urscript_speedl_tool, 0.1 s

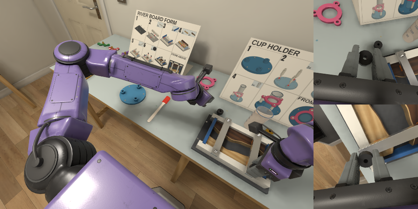R 316 460 106, 0 100 0, 75 0 66, 28. L 214 424 379, 65 65 40, 52 1 -85, 28. Base. Head 34 52. Camera 547, 0 78 62, 100 0 0

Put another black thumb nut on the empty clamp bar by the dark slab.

speedl(in_tool([0.000, 0.000, 0.000, 0.00, 0.00, 0.00]), a=5) # right
rq_move(207) # right
speedl(in_tool([0.044, 0.182, 0.067, -0.13, 0.02, 0.09]), a=5) # left
rq_move(255) # left
set_base([0.000, 0.000, 0.00])
set_head([0.00, 0.00])
